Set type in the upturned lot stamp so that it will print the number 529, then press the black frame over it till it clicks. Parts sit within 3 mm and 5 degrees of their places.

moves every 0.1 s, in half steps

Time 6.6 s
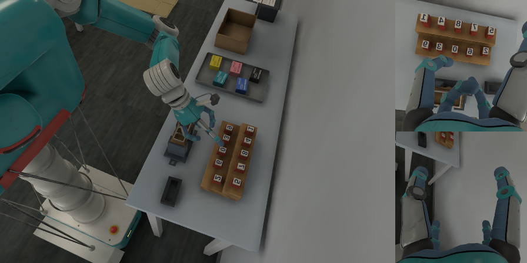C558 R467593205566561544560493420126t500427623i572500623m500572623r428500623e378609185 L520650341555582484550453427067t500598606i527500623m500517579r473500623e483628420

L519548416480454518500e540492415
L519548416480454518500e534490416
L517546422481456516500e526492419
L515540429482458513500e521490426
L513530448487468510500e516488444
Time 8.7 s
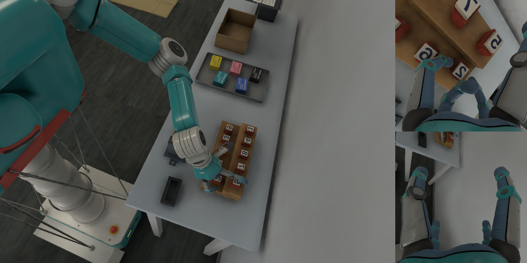C558 R467593205566561545560493420126t500427623i572500623m500572623r428500623e378609185 L533678316545588487585453474067t500598606i527500623m500517579r473500623e490628392

Li487500500r513500500
hold
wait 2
Li495500499r505500499
L500498500i492500497r508500497
Li490500496r510500496
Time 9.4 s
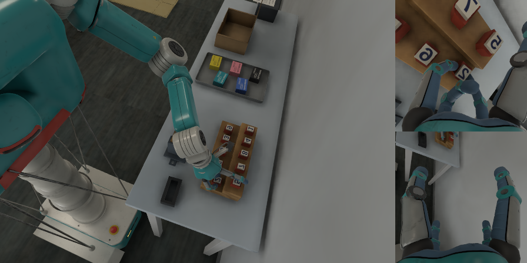C558 R467593205566561545560493420126t500427623i572500623m500572623r428500623e378609185 L533678316545588487585453475067t500598606i516500624m500517579r484500624e490628392

Li488500495r512500495
Li486500493r514500493
Li485500492r515500492
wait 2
L498472501
L497442503
L486416517498500501500
L469408538
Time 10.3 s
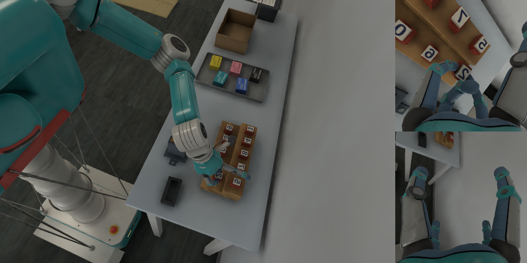C558 R467593204566561545560493420126t500427623i572500623m500572623r428500623e378609185 L532667317545588486585453475067t500598606i515500624m500517579r485500624e492624395

L449430566
L432462587
L424480597
L422488598501500502500
L426494592
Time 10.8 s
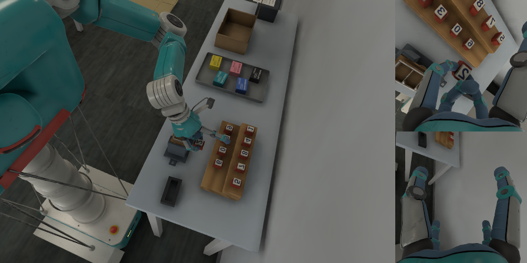C558 R467593205566561545560493420126t500427623i572500623m500572623r428500623e378609185 L514656340545588486584453474067t500598606i515500624m500517579r485500624e488622418

L434498581
L453502559
L469506538
L484504518
hold
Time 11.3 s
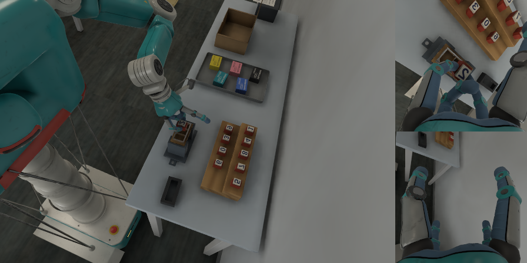C558 R467593205566561545560493420126t500427623i572500623m500572623r428500623e378609185 L503657354545589487585453474067t500598606i515500624m500517579r485500624e480620432

hold
L500498500
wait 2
L500500500
L503504501499502498500
L503508501499504498500
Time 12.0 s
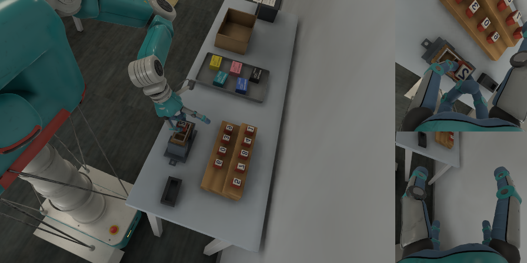C558 R467593205566561545560493420126t500427623i572500623m500572623r428500623e378609185 L503658354545588486584453473067t500598606i515500624m500517579r485500624e480621433

L502508504499504498500
L499510503
L498510501
L499508498
L499508498
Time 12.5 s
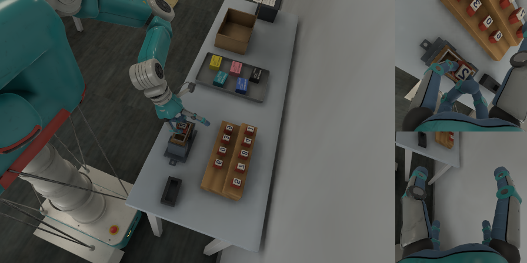C558 R467593205566561544560493420126t500427623i572500623m500572623r428500623e378609185 L503661354545588485583452472067t500598606i515500624m500517579r485500624e478621434

L498508501
L498508501
L498510501
L498510501
L498508501
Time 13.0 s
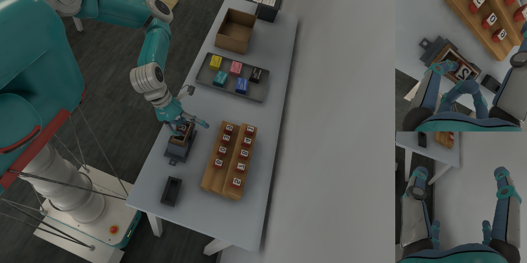C558 R467593205566561544560493420126t500427623i572500623m500572623r428500623e378609185 L503664354545588485583452472067t500598606i515500624m500517579r485500624e477623434

L500504500
hold
L498498501
hold
Li506500500r494500500
Li511500499r489500499
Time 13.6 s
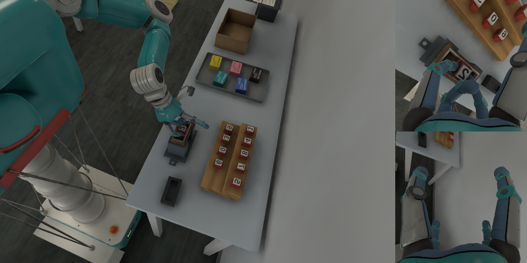C558 R467593205566561545560493420126t500427623i572500623m500572623r428500623e378609185 L503665354545588485583452472067t500598606i517500624m500517579r483500624e477623434

hold
Li512500499r488500499
Li505500500r495500500
Li502500501
Li499500501r501500501
hold
Li499500500r501500500
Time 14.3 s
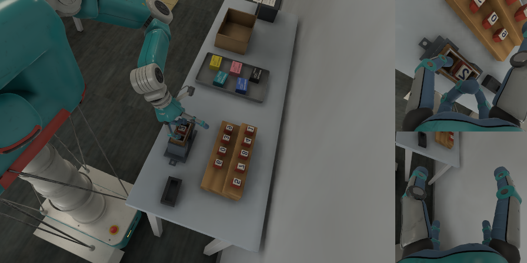C558 R467593205566561545560493420126t500427623i572500623m500572623r428500623e378609185 L503665354545588485583452472067t500598606i527500624m500517579r473500623e477623434

hold
hold
L494476501501504502500
L493458499503512503500
L518464481508532507500
L549480459511552510500
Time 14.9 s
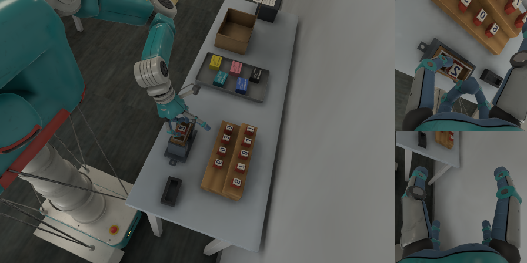C558 R467593205566560544560493420126t500427623i572500623m500572623r428500623e378609185 L505659351539590481579457456067t500598606i527500624m500517579r473500623e480619433

L567492449511562510500
L571500449509564509500
L571502449504566509500
L571502449501566506500
L571504449497566503500
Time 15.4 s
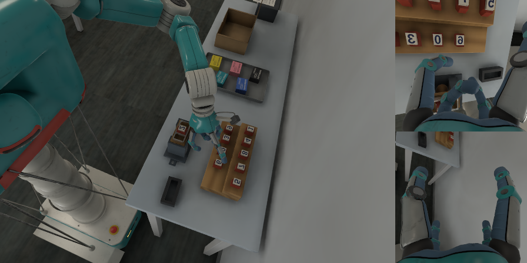C558 R467593205566561544560493420126t500427623i572500623m500572623r428500623e378609185 L525660336515594468542465416067t500598606i527500624m500517579r473500623e491611423

L573504448496566502500
L572504451494566501500
L572504451491564500500
L568504455488560499500
L560504459488554497500
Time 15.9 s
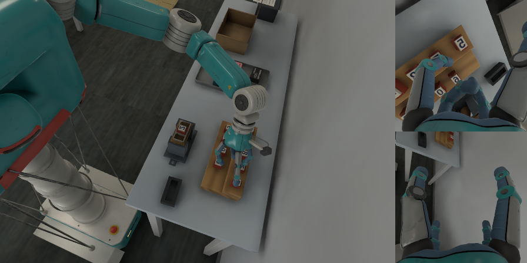C558 R467593205566561544560493420126t500427623i572500623m500572623r428500623e378609185 L543661322492590457490456411067t500598606i527500624m500517579r473500623e499609401

L547502469489540496500
L531500481492528497500
L515500493495514498500
hold
hold
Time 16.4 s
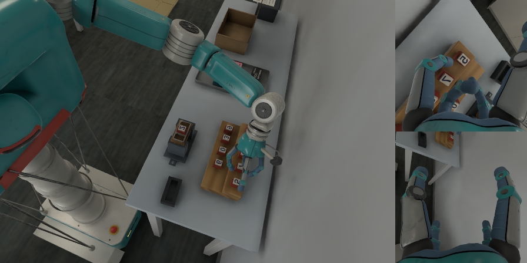C558 R467593205566561544560493420126t500427623i572500623m500572623r428500623e378609185 L549662318485587454474451417067t500598606i527500624m500517579r473500623e501608387

hold
L494516487501502497500
L489534472
L488540470
L490534478
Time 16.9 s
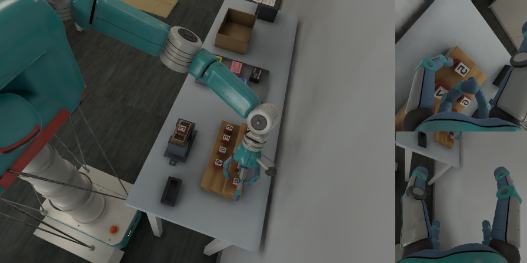C558 R467593204566561545560493420126t500427623i572500623m500572623r428500623e378609185 L547669313486588454473452417067t500598606i527500624m500517579r473500623e499610383

L493520490
hold
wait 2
Li490500500r510500500
hold
hold
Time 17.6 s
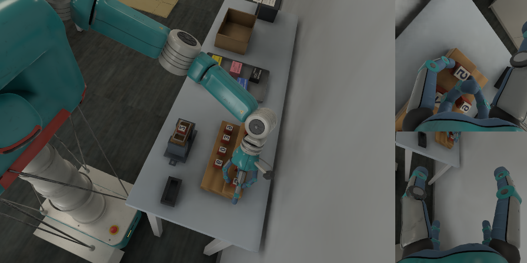C558 R467593205566561545560493420126t500427623i572500623m500572623r428500623e378609185 L547671312486588454473452417067t500598606i521500624m500517579r479500624e499611381

Li495500499r505500500
Li492500498r508500499
Li489500496r511500497
Li486500495r513500495
Li484500493r515500493
Li481500491r515500492
Li480500490
hold
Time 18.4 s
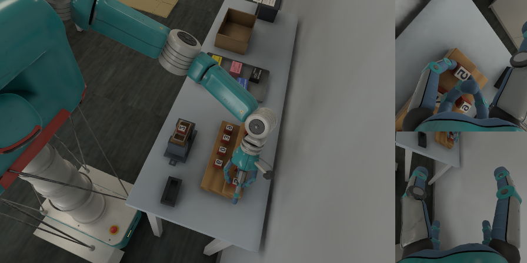C558 R467593205566561545560493420126t500427623i572500623m500572623r428500623e378609185 L547671312486588454473452417067t500598606i519500624m500517579r481500624e499611381

hold
L498476501
L495454503
L477438517
L453438537
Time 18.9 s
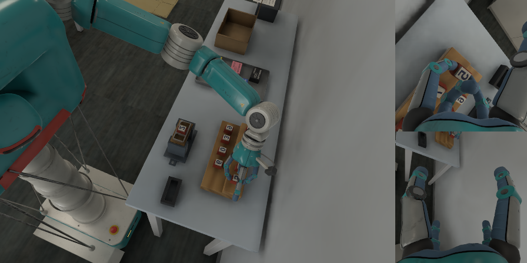C558 R467593204566561545560493420126t500427623i572500623m500572623r428500623e378609185 L545663313486588454473452417067t500598606i518500624m500517579r480500624e500609387

L431456556498500501500
L418476567e478514614
L411488570
L409490571
L409490569
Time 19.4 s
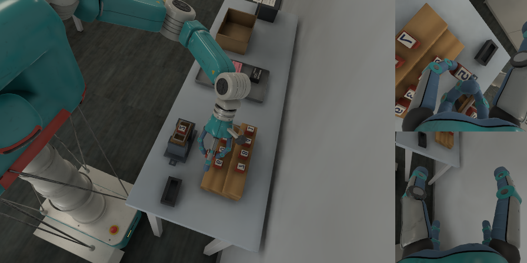C558 R467593205566561545560493420126t500427623i572500623m500572623r428500623e378609185 L524657331487588454473452416067t500598606i518500624m500517579r480500624e494610417

L410492568
L419494564499500503500
L430496554
L450502539
L469506523
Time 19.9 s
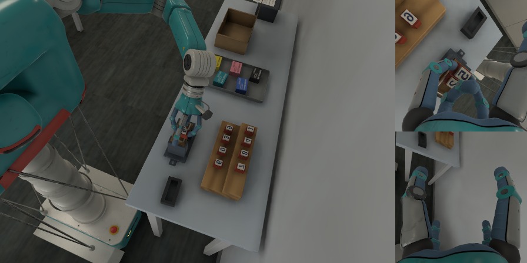C558 R467593205566561545560493420126t500427623i572500623m500572623r428500623e378609185 L504656347486588454473452416067t500598606i518500624m500517579r480500624e483606437

L485504511
hold
hold
hold
L498500501500502500500
L497504499499502503500
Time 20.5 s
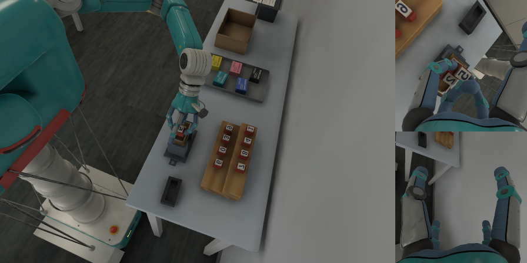C558 R467593205566561545560493420126t500427623i572500623m500572623r428500623e378609185 L502657348486588454473452416067t500598606i518500624m500517579r480500624e482606439

L499508498499502503500
L499510498501502502500
L497510499
L498508501
L498508501
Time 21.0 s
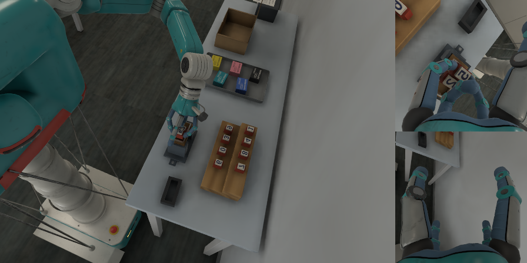C558 R467593205566561544560493420126t500427623i572500623m500572623r428500623e378609185 L502660348483588455473452417067t500598606i518500624m500517579r480500624e482608438

L498510501
L500510500
L500508500
L498508501
L498508501
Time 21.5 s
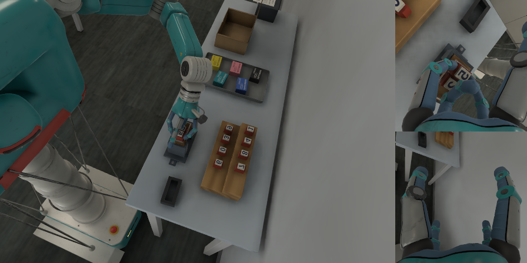C558 R467593205566561544560493420126t500427623i572500623m500572623r428500623e378609185 L502663348484588455472452417067t500598606i518500624m500517579r480500624e482610438

L498508501
L498504501
Li499500500r505500499
Li498500499r509500497
L500498500500500500500r513500495
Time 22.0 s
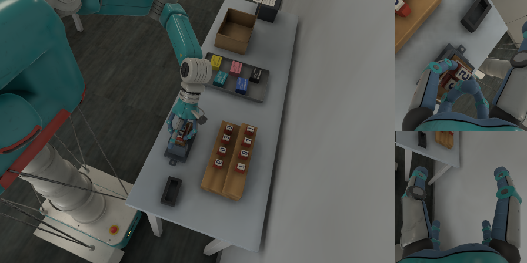C558 R467593205566561544560493420126t500427623i572500623m500572623r428500623e378609185 L502664348484588454472452417067t500598606i518500623m500517579r479500625e482610438

L498498501i496500499r515500494
Li494500498
Li489500496r513500494
hold
hold
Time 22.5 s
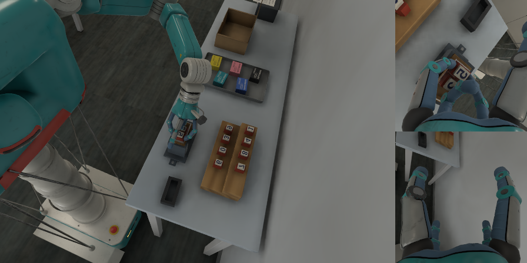C558 R467593205566561545560493420126t500427623i572500623m500572623r428500623e378609185 L502664348484588454472452417067t500598606i521500625m500517579r482500624e482610438

Li500500499r501500499
Li507500500r487500500
Li510500500r488500499
Lr487500499
Li502500500r497500500
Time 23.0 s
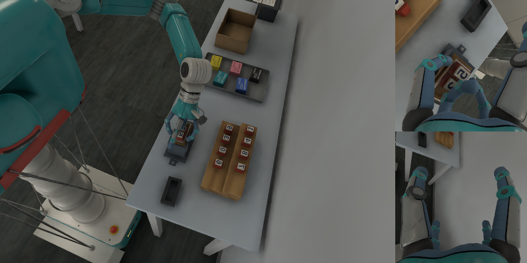C558 R467593205566561545560493420126t500427623i572500623m500572623r428500623e378609185 L502664348484588454472452417067t500598606i530500625m500517579r470500623e482610438

Li498500499r502500500
hold
Lr503500500
hold
hold
L503480512
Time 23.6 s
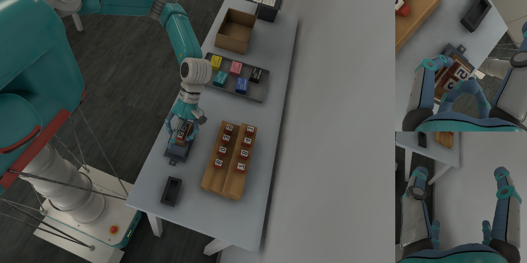C558 R467593205566561544560493420126t500427623i572500623m500572623r428500623e378609185 L502664348484588454472452417067t500598606i527500624m500517579r473500623e482610438

L515462524
L545462539500500496500
L573472548499502494500
L592484552500502491500
L599494551499500489500
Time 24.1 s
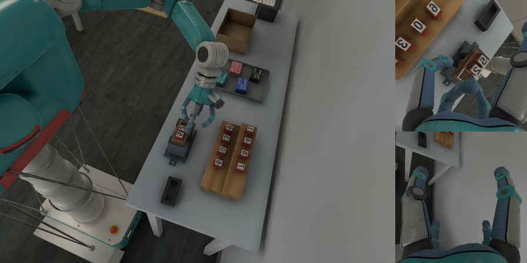C558 R467593205566561544560493420126t500427623i572500623m500572623r428500623e378609185 L517657358487588454470453417067t500598606i527500624m500517579r473500623e482604441

L598500549499500489500
L595502548500502491500
L585512545500502491500
L570524536500502491500
L544530524
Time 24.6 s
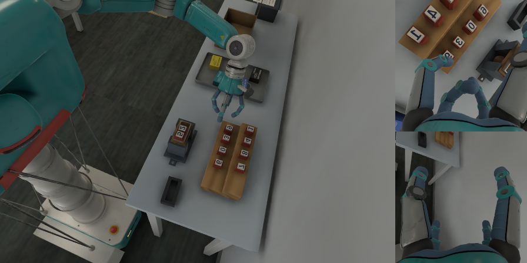C558 R467593205566561544560493420126t500427623i572500623m500572623r428500623e378609185 L540659369494588453465454418067t500598606i527500624m500517579r473500623e485605436

L520530510501500497500
L506518504
hold
hold
hold
L500512491
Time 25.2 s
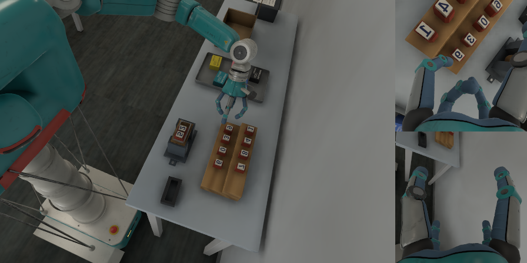C558 R467593205566561544560493420126t500427623i572500623m500572623r428500623e378609185 L544664371495588453464455418067t500598606i527500624m500517579r473500623e486607434

L501526479
L501536473499502498500
L501540473
L499538478
L498526486
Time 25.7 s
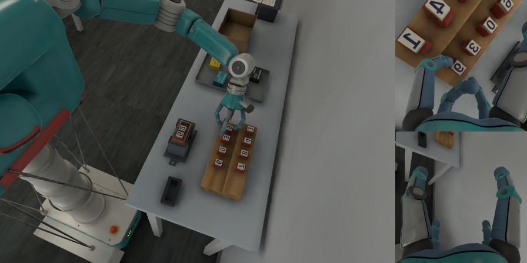C558 R467593205566561544560493420126t500427623i572500623m500572623r428500623e378609185 L545674366495588453463455419067t500598606i527500624m500517579r473500623e488613428

L498512492
hold
hold
L499496503
hold
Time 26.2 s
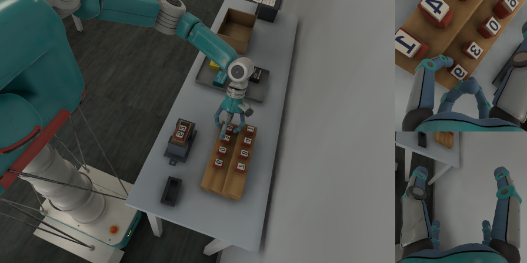C558 R467593205566561544560493420126t500427623i572500623m500572623r428500623e378609185 L545676364495588453463455419067t500598606i527500624m500517579r473500623e488614427

hold
Li490500500r510500500
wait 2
Li495500499r505500499
Li492500498r508500498
Li488500496r511500497
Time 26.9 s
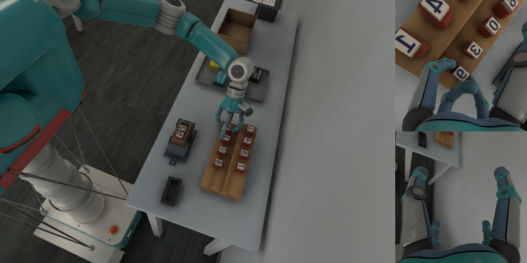C558 R467593205566561545560493420126t500427623i572500623m500572623r428500623e378609185 L545676364495588453463455419067t500598606i520500625m500517579r480500624e488614427

Li485500494r514500495
Li483500492r516500493
Li481500490r518500491
Li481500490r519500490
hold
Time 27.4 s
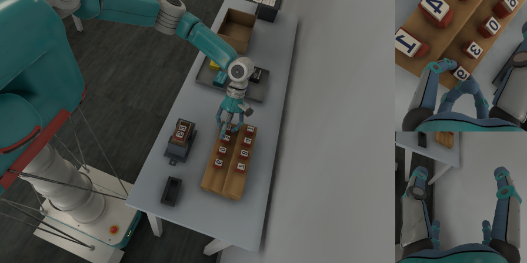C558 R467593205566561545560493420126t500427623i572500623m500572623r428500623e378609185 L545676364495588453463455419067t500598606i519500624m500517579r481500624e488614427

hold
L498476501
L497452499
L486426498
L467414495500498500500
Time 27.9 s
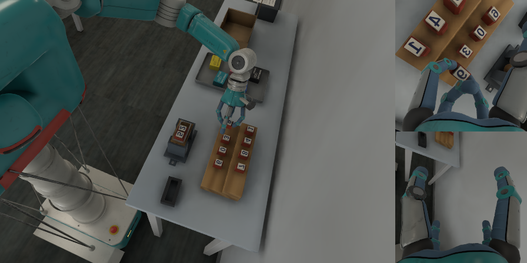C558 R467593205566561545560493420126t500427623i572500623m500572623r428500623e378609185 L544667364495588453463455419067t500598606i519500624m500517579r481500624e488609430

L437426492
L407452490500498500500
L393472488498496501500
L390484487498496501500
L399492487498498501500
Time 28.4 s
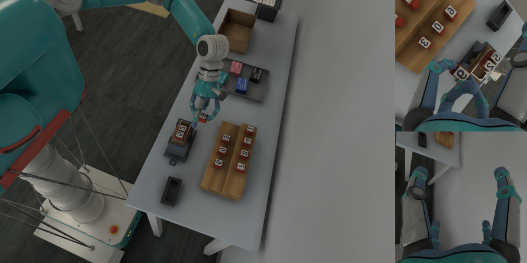C558 R467593205566561545560493420126t500427623i572500623m500572623r428500623e378609185 L517656361497589454466456417067t500598606i519500624m500517579r481500624e479601444

L415496489498498501500
L437500492
L460504494
L481504498
L493500499
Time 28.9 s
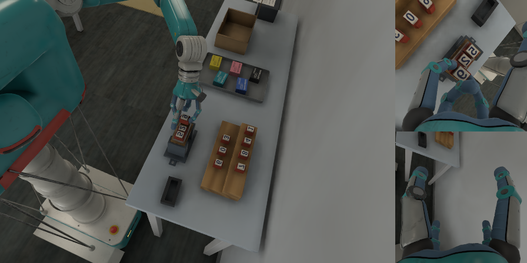C558 R467593205566561545560493420126t500427623i572500623m500572623r428500623e378609185 L505657359498588453467455417067t500598606i519500624m500517579r481500624e475599448

hold
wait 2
L503502501500498500500
L502506499500496500500
L502508499500494500500
L500510500
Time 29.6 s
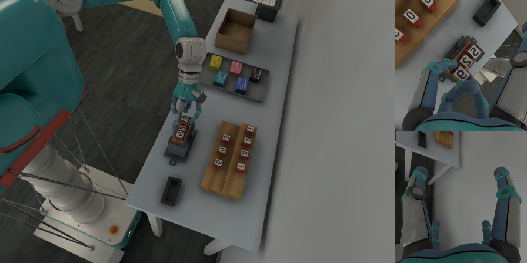C558 R467593205566561544560493420126t500427623i572500623m500572623r428500623e378609185 L506658359499588453469455416067t500598606i519500624m500517579r481500624e475600448

L500510500
L498508501
L498508501
L498510501
L500510500
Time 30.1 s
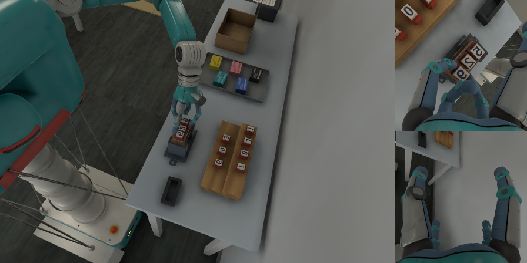C558 R467593205566561544560493420126t500427623i572500623m500572623r428500623e378609185 L506661359499588453470455416067t500598606i519500624m500517579r481500624e475602448

L500508500
L498508501
L498508501
L500506500
Li496500499r504500499
